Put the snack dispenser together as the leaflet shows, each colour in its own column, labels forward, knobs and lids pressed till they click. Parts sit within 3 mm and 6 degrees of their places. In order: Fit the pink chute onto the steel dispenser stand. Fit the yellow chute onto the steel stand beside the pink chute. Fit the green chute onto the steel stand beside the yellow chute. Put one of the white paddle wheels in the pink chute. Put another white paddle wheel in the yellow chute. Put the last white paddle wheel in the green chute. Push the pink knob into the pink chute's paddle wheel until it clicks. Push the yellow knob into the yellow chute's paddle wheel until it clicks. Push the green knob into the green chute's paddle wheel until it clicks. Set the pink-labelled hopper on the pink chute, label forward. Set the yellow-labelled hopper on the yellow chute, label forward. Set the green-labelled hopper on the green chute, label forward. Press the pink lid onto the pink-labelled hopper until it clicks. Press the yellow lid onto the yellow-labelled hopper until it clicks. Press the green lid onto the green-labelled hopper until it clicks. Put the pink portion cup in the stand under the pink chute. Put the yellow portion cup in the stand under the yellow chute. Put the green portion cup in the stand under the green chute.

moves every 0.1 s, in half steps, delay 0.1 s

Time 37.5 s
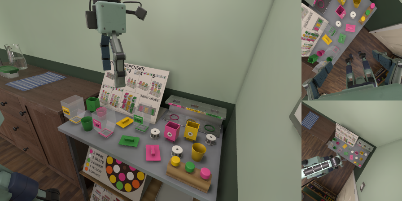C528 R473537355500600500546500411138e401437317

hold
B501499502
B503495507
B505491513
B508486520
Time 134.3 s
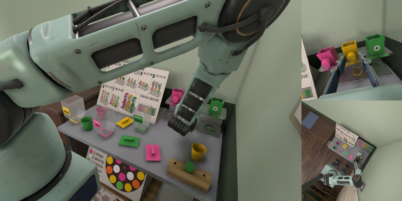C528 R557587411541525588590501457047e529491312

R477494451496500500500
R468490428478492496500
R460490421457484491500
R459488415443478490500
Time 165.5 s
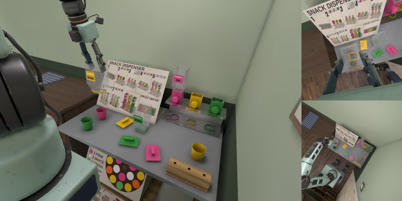C528 R450544415513596525589500454057e433439319

R614454503498500500500e526496503
R614454503498500500500
R612454506498500500500
R614454505
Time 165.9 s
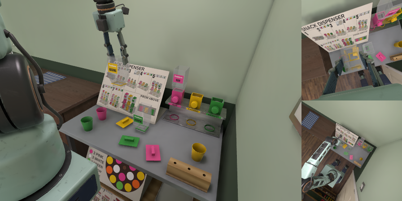C528 R471535416512597523589500454057e438438320

R614456505500500500500
R614456505502498502500
R616454505
R614454503502500500500
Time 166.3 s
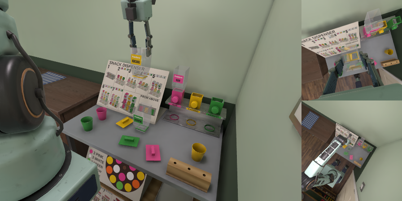C528 R496525417510597524589502455057e444440327

R612454504502500498500
R612454504e535522546
R616454505504500496500e543526547
R616456505e553530544
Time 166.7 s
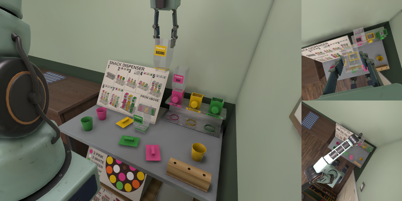C528 R520515418510596525589502455057e453445337

R616460505504500496500e566534543
R618472505504500496500e574540542
R618492505504500496500
R610526504504500496500
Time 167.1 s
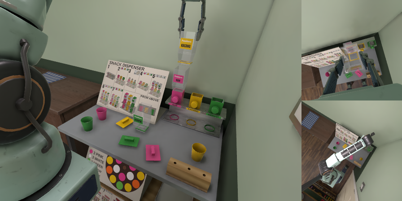C528 R546509419511596527590502455057e470454347

R594562504506500497500
R564592503
R536608500504500496500
R514614500
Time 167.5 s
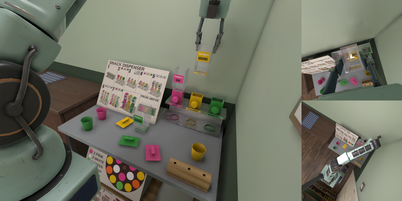C528 R561527420512594531590503456057e479461351

R502604498502502496500e488510517
R496578500e488508515
R496554500
R498528498
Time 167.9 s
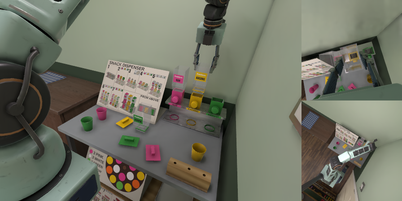C528 R562546420514594532589502455057e478463353

hold
hold
R500498500
hold
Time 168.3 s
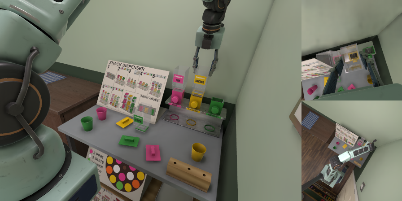C528 R562546420514594532589502455057e478464354

R500502502
R499502506500498498500
R499504508
R499504506
R500506504
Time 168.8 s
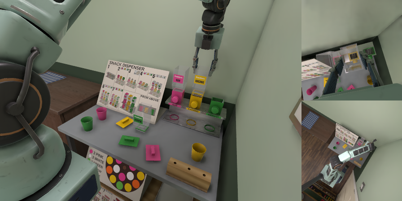C528 R562547421514594532590501456057e478464354

R500508502
R500510500
R500510498
R500510498
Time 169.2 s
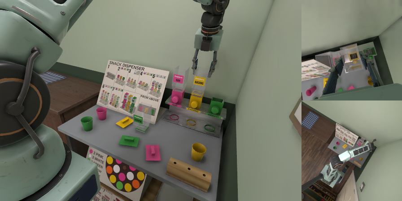C528 R561549422514594532590501456057e479465355

R500510500
R500510500
R500510500
hold
